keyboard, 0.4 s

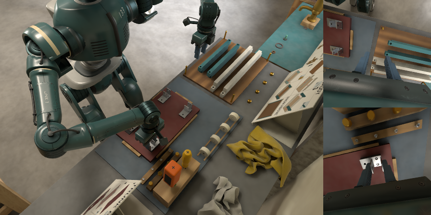R -22 891 474, 1 100 -1, -65 0 -76, 28. L 190 766 860, -1 100 -1, 65 2 76, 40. Base. Camera 963, 2 81 59, 100 -2 0

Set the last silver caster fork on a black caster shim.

R> f2 x9
